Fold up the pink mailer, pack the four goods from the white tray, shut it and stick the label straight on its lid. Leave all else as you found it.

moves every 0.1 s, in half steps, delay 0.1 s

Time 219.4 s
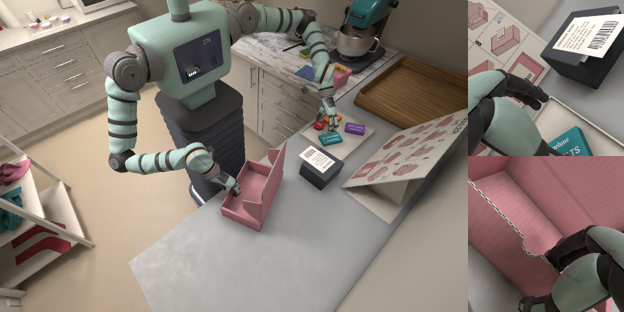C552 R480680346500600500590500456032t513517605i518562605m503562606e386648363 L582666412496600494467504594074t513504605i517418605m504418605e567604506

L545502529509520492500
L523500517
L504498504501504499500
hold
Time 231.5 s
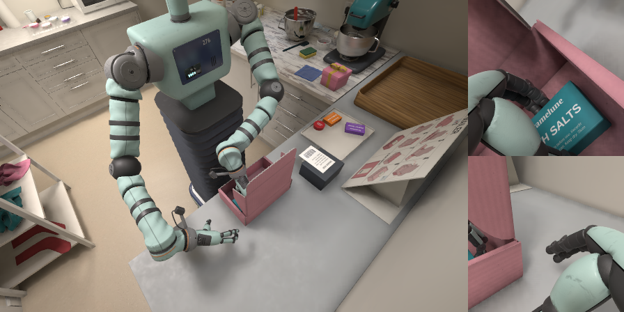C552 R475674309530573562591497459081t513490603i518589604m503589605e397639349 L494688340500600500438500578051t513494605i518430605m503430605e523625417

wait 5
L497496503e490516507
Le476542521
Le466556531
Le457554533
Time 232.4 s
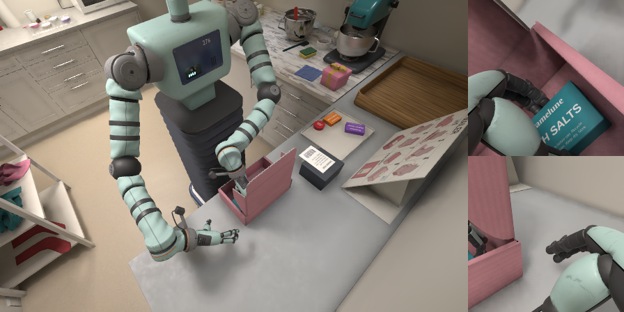C552 R475674309530573562591497459081t513490603i518589604m503589605e397639349 L494687339500600500438500578051t513494605i518430605m503430605e521629419

L503498503e450548531
Le445542528
L501498504e455528519
Le477512507
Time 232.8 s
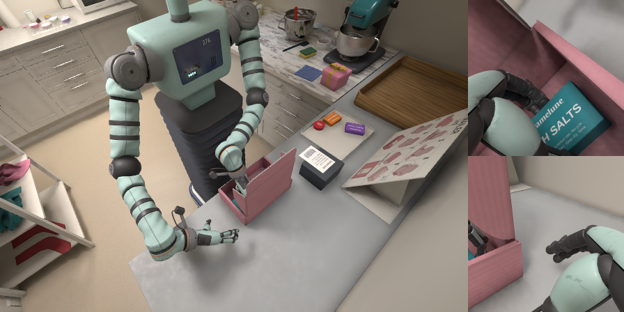C552 R475674309530573562591497459081t513490603i518589604m503589605e397639349 L494688339499600500438500578051t513494605i518430605m503430605e511640427

hold
hold
Lt502489499
hold
hold
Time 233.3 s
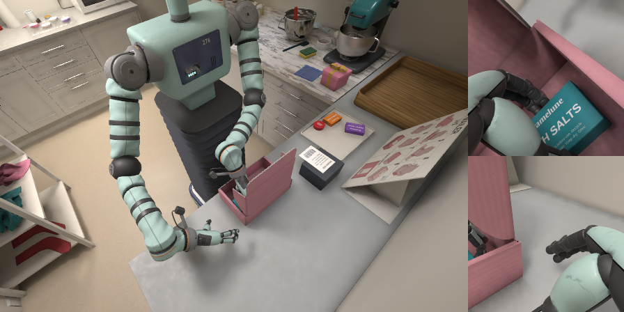C552 R475674309530573562591497459081t513490603i518589604m503589605e397639349 L494688340500600500438500578051t513494605i518430605m503430605e508642428

hold
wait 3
Lt499489500
hold
hold
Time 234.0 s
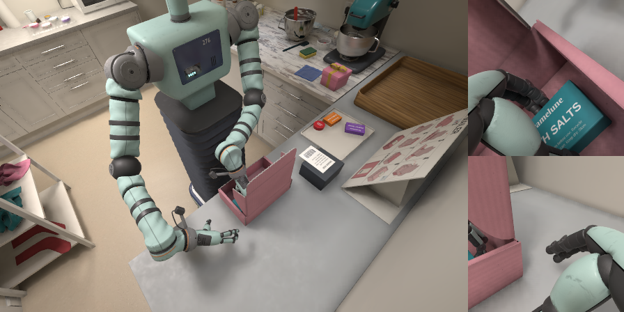C552 R475674309530573562591497459081t513490603i518589604m503589605e397639349 L494688339500600500438500578051t514494605i518430605m503430605e508642428

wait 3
Lt500490500
Lt500496500i500503500m500502500
Lt500501500i500499500m500499500
hold
Lt500501500i500498500m500498500
Lt500502500i500498500m500498500
Lt500504500i500496500m500496500
Lt500506500i500493500m500492500
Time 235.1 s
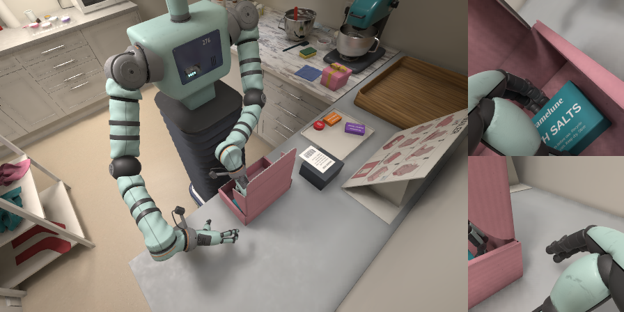C552 R475674309530573562591497459081t513490603i518589604m503589605e397639349 L494688339500600500438500578056t513496605i518428606m503428605e508642428

Lt500504500
Li500496500m500496500
hold
L500478503e509492492
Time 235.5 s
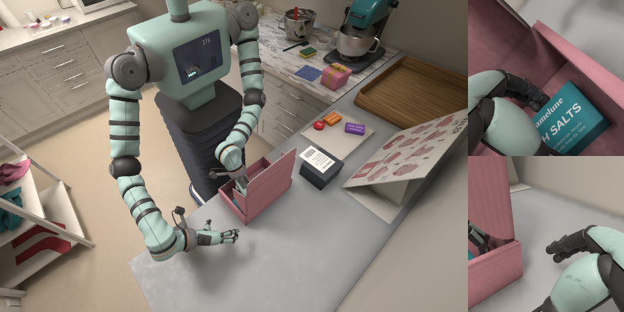C552 R475674309530573562591497459081t513490603i518589604m503589605e397639349 L494688339500600500438500578068t513501605i518421606m503420605e508642428

L500450503i500499500m500499500e523484487
L504426510e538480485
L507410520501502499500e547476487
L517424546502508496500e565486506
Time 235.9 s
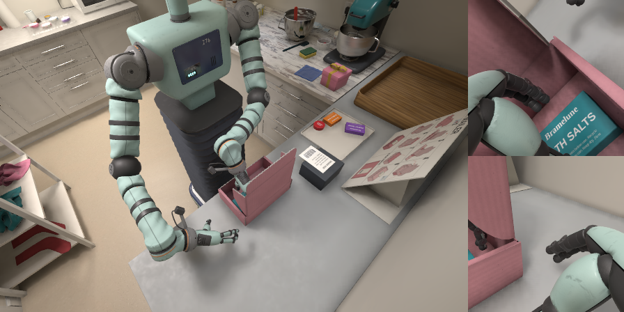C552 R475674309530573562591497459081t513490603i518589604m503589605e397639349 L495678340500600499438501578069t513501605i518420606m503420605e513639427

L528456579502516496500e577508541
L536478600502518496500e570526566
L541484603503520495500e561526577
L550488595505520493500e557520581
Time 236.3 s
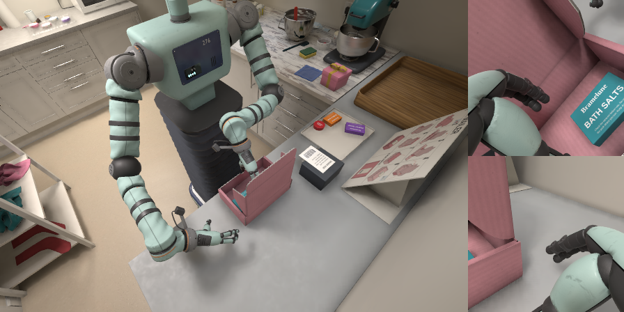C552 R475674309530573562591497459081t513490603i518589604m503589605e397640349 L500667355503600499446502584069t513501605i518420606m503420605e529641435

L563492586502520493500e561510585
L574496579502518493500e572494586
L581498575503518495500
L586496568503520495500
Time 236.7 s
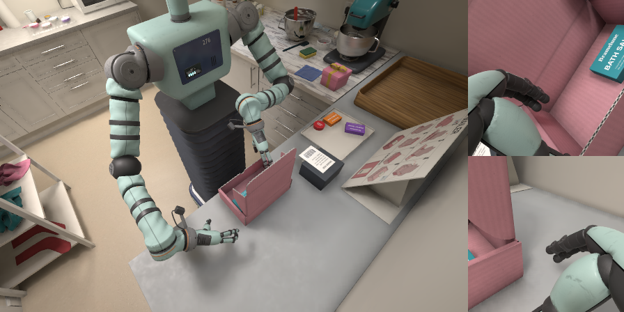C552 R475674309530573562591497459081t513490603i518589604m503589605e397639349 L513666373508600499459504591069t513501605i518420606m503420605e543643454

L587494564502520493500
L590488559502518493500
L594484550502518493500
L595482543502520493500
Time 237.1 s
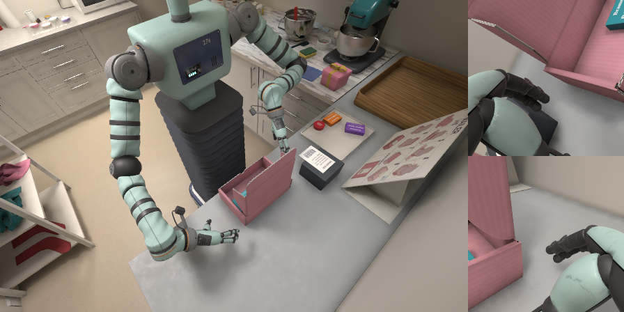C552 R475674309530573562591497459081t513490603i518589604m503589605e397639349 L533665387513599499474504596069t513501605i518420606m503420605e559633474

L596484540502520493500
L597488542502518493500
L595494546500518494500
L592500549500520494500
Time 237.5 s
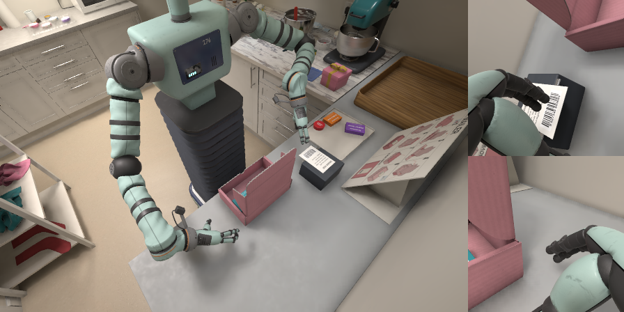C552 R475674309530573562591497459081t513490603i518589604m503589605e397639349 L555662396518598498489504599069t513501605i518420606m503420605e567617491

L592504552502520493500
L591506553503518495500
L589506554502518496500
L591506553500520494500
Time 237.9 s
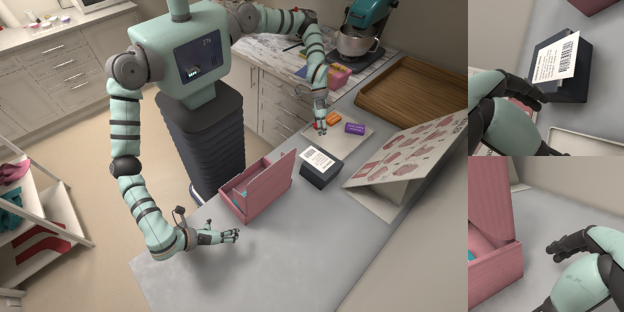C552 R475674309530573562591497459081t513490603i518589604m503589605e397639349 L575663407521598496503503600069t513501605i518420606m503420605e569603503

L589506551500520492500
L591506553500520492500
L591506553502520493500
L589506551502520493500
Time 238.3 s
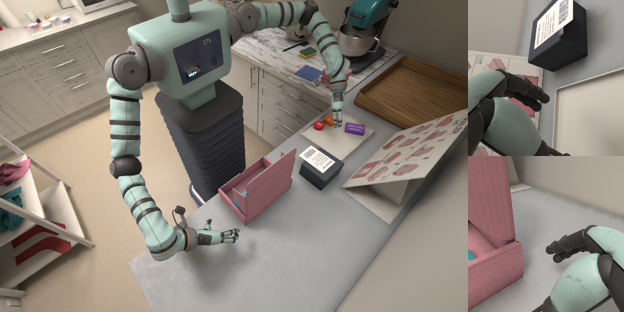C552 R475674309530573562591497459081t513490603i518589604m503589605e397639349 L596665419525597493518503598069t513501605i518420606m503420605e569595508

L588506553502520493500
L577506547500518494500
L560504537500514494500
L536500522
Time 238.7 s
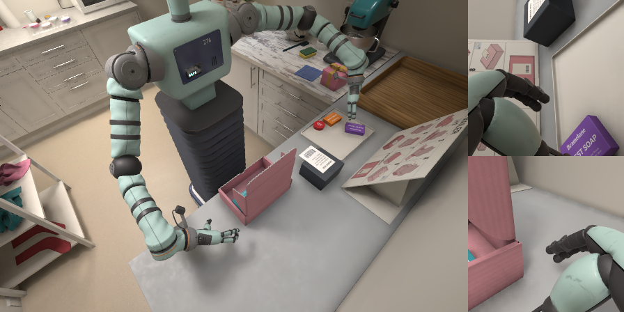C552 R475674309530573561591497459081t513490603i518589604m503589605e397639349 L616667430527596490532501595069t513501605i518420606m503420605e568601507

L512498508500502497500
hold
hold
hold
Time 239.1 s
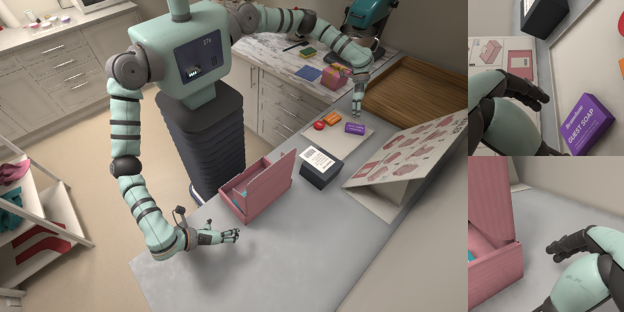C552 R475674309530573562591497459081t513490603i518589604m503589605e397639349 L621667433529595488536501593069t513501605i518420606m503420605e568603505

hold
L497496500
L496496498
hold
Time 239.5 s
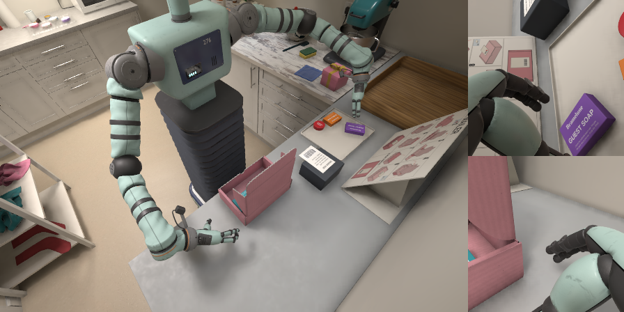C552 R475674309530573562591497459081t513490603i518589604m503589605e397639349 L621667433529595489536500593069t513501605i518420606m503420605e568603505

hold
hold
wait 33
L498514489t499501500m500499500
L499534474
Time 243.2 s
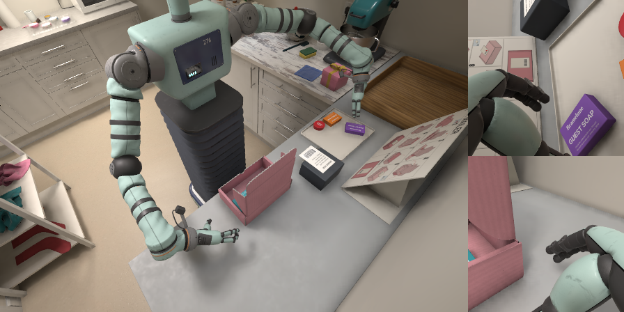C552 R475674309530573562591497459081t513490603i518589604m503589605e397639349 L621668432529595489536500593069t513501605i518420606m503420605e568603505

L502548466
L503554465
L506554473
L509546486
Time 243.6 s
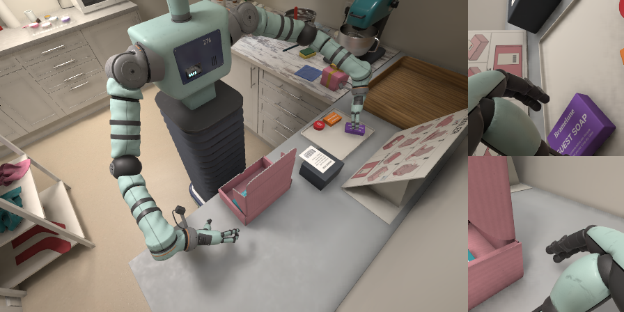C552 R475674309530573562591497459081t513490603i518589604m503589605e397639349 L622679425528595489536501593071t512502605i518420606m503419605e568612497

L509536495
L506524497
L501512499
hold
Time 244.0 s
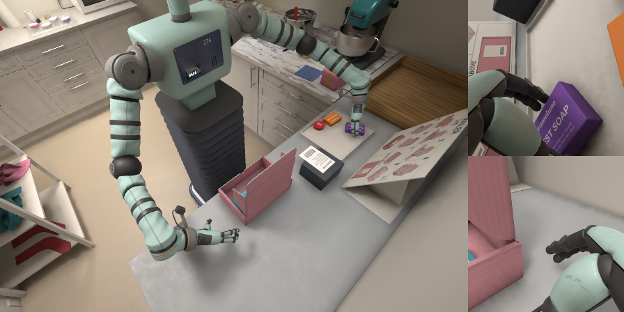C552 R475674309530573561591497459081t513490603i518589604m503589605e397640349 L624687423528595489536501593071t512502605i518420606m503419605e567618489

L499496501
Lt500498500i500502500m500503500
Lt500493500i500507500m500508500
Lt500489500i500511500m500512500
Lt500490500i500510500m500511500
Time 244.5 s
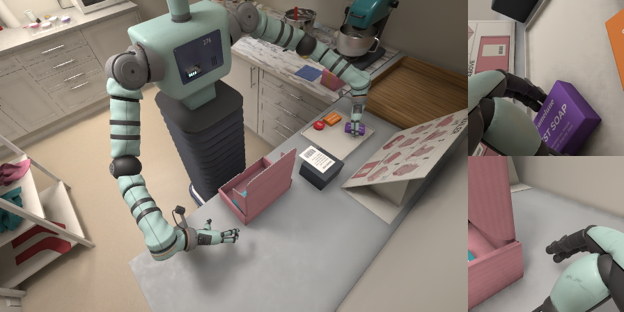C552 R475674309530573562591497459081t513490603i518589604m503589605e397639349 L624687423529595489536500593065t513500605i518422606m503422605e567618488

Lt500497500i500504500m500505500
Lt500502500i500499500m500501500
Lt500497500i500502500
Lt500492499i500505499m500502499
Lt501489499i500507499m500503499
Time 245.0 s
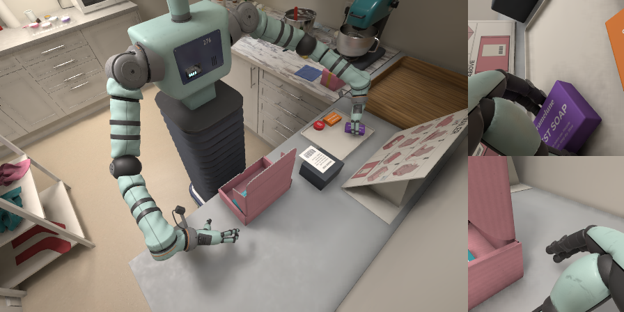C552 R475674309530573562591497459081t513490603i518589604m503589605e397639349 L624687423529595489536500593050t513493605i518431606m503430605e567618488

Lm500504499
Lt500489499i500508499m500506499
hold
hold
Lm500505500
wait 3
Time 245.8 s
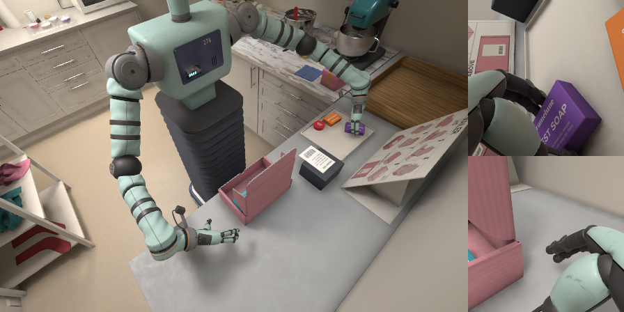C552 R475674309530573562591497459081t513490603i518589604m503589605e397639349 L624688423529595489536500593048t513492604i518432605m503432605e567618488

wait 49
L496474504t501488500i499507500m501506499
L493448507
L491428511e512452540
L487414512e512440543
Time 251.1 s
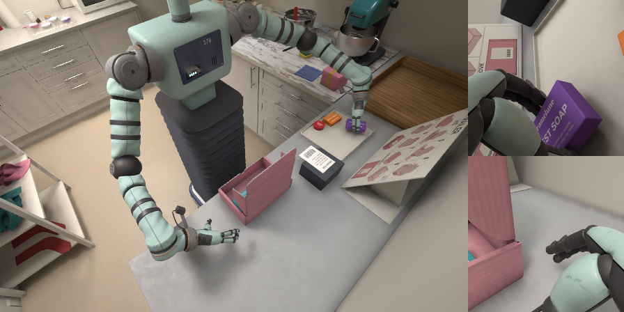C552 R475674309530573562591497459081t513490603i518589604m503589605e397639349 L623681424529595489535500593048t513492605i518432605m504432605e568615492

L478410509500498500500
L469414501500494500500
L443440484501488501500
L417468467501480501500
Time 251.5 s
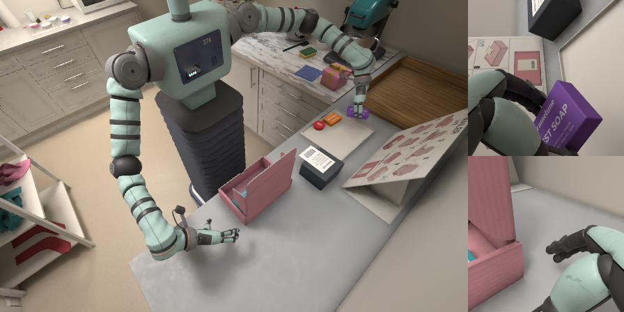C552 R475674309530573562591497459081t513490603i518589604m503589605e397639349 L618663425530595491532499595048t513492605i518432605m504432605e569602503

L403486458500476500500
L398494455499476501500
L396496453499476501500
L399498454499476501500
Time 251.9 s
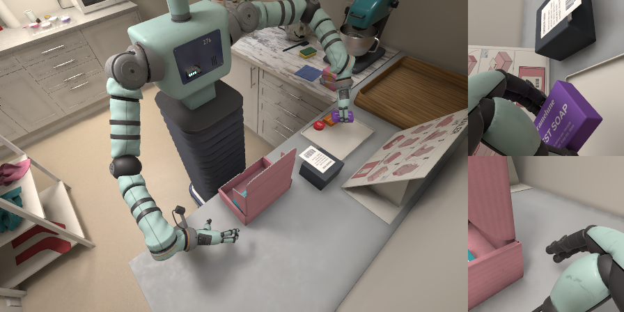C552 R475674309530573562591497459081t513490603i518589604m503589605e397639349 L597661416531595497515499599048t513492605i518432605m504432605e570592506

L400498455499474501500
L400496455499474501500
L402496454499474501500
L402498454499472501500
